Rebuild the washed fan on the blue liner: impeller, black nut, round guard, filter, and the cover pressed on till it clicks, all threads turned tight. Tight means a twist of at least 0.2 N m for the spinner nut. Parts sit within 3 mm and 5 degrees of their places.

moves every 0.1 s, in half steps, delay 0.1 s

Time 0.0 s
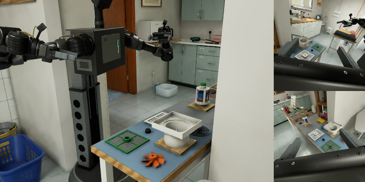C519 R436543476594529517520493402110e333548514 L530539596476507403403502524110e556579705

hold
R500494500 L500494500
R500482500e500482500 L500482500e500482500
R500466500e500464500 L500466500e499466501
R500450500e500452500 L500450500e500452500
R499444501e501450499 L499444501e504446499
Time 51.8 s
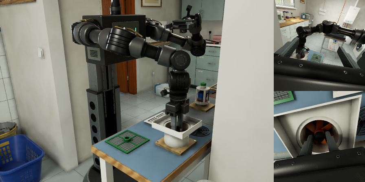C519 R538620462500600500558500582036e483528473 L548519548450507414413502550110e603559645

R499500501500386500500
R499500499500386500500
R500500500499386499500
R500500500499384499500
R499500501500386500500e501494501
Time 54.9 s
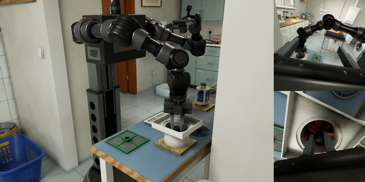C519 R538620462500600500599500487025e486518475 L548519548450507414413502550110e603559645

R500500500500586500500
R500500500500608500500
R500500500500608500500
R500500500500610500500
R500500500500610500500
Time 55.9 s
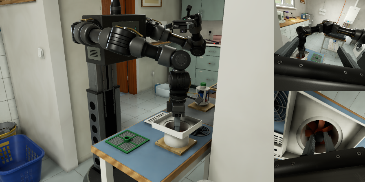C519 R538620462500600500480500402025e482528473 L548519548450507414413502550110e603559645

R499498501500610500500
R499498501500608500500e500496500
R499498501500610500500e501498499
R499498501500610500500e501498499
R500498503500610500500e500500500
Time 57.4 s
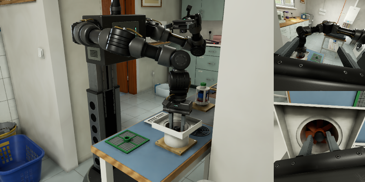C519 R538620462500600500411500546040e482529472 L548519548450507414413502550110e603559645

hold
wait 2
R500478500500484500500e500472500
R500456500500468500500e499452499
R501442501499460499500e494444497
R503446506497460500500e497452500
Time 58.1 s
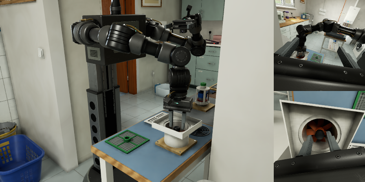C519 R538615461500600500407500537040e482524472 L548519548450507414413501550110e603559645

R511452512493462498500e501456504
R519462517486464497503
R528470526480466494500
R533474532478468494500
R537480536476470492500
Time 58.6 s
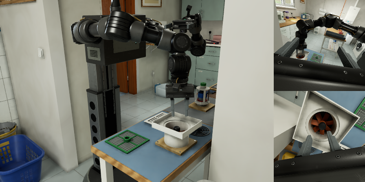C519 R542604465504600491400504504043e482513473 L548519548450507414413502550110e603559645

R539486538475472491500
R541490538473474489500
R541492538472474491500
R543498539472474491500
R541502541472472491500
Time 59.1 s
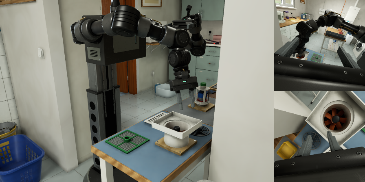C519 R552601475516594471403509477043e488509479 L548519548450507414413502550110e603559645

R540512539472472491500
R540520536473472492500
R536534532475472491500
R532548531476470492500e533530532
R528568526478470494500e528550526
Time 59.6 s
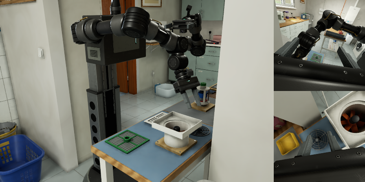C519 R562604484532584455413508452043e498512487 L548519548450507414413502550110e603559645

R525582523479470495500e517578515
R519582517480472497500e506588503
R515568513484478498500e497580500
R507538507492488497500e494548500
Re494520497
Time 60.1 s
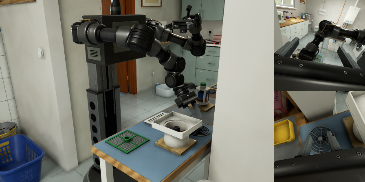C519 R568623490546574451427500431043e502529491 L548519548450507414413502550110e603559645

hold
hold
R500500500
R503512497
R506532494
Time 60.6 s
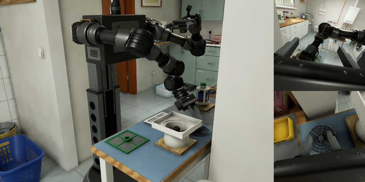C519 R568625490548573451428500430043e501532491 L548519548450507414413502550110e603559645

R509544495e494544500
R507540493e490546498
R504528493499500501470e493532498
hold
R500506503500498500500
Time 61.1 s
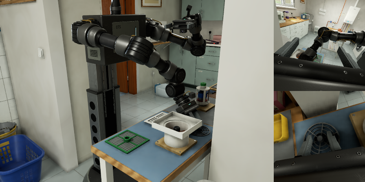C519 R570633489548573451428500430043e500540491 L548519548450507414413502550110e603559645

hold
R500500500
hold
hold
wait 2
R497470497
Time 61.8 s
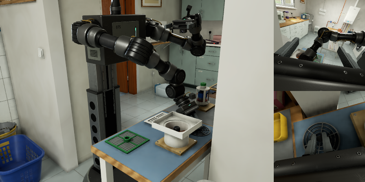C519 R570634489548573451429500430017e500541491 L548519548450507414413502550110e603559645

R493436493
R490408490
R488400490e489424480
R490392490e489418483
R489392488
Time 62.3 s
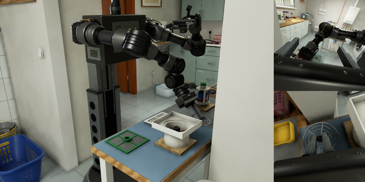C519 R568618487548573452429500430017e498529486 L548519548450507414414502550110e603559645

R475406477
R459424459
R439458442
R425484430
R420500427
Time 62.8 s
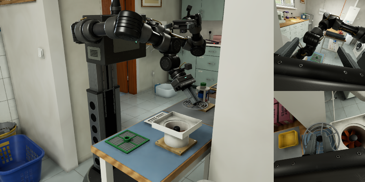C519 R560597479548573451429500430017e488514477 L548519548450507414413502550110e603559645

R420502427e410492442
R427510437
R436518445
R461536465
R483546485
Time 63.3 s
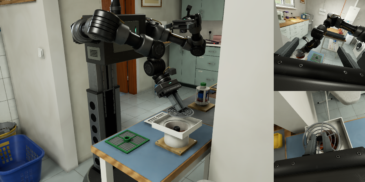C519 R541598462548573451429500430017e466513463 L548519548450507414413502550110e603559645

R497534497
hold
hold
hold
hold
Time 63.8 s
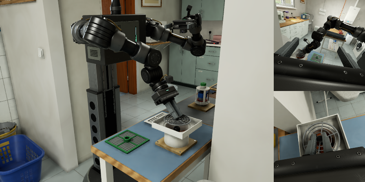C519 R539605460548573451429500430017e463518462 L548519548450507414413501550110e603559645

R500516500
R500530500
R499536501
R500528500
R499522501
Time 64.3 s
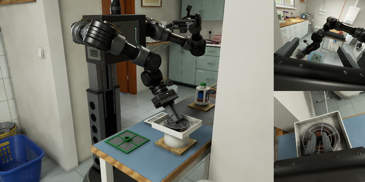C519 R539609460548573451429500430017e464522462 L548519548450507414413501550110e603559645

R499518501
hold
hold
R500502500
hold
hold
